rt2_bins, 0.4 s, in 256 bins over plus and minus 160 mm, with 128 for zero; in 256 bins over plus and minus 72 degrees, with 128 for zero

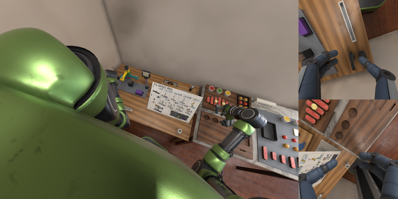R 525 -218 320, 5 -6 -100, -58 -81 2, 46, tips 0 -32 129, 12 31 131, -12 31 131. L 260 557 182, 4 -1 -100, -98 19 -4, 50, tips 0 34 145, 12 -33 146, -12 -33 146. Base. Camera 83 37 1029, 35 25 -90, 58 -81 0

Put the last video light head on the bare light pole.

0 128 128 128 128 128 128 162 128 128 128 128 128 128 128 128 128 95 166 105 128 131 156 154 128 128 128 128 128 128 128 128 128 128 128 128
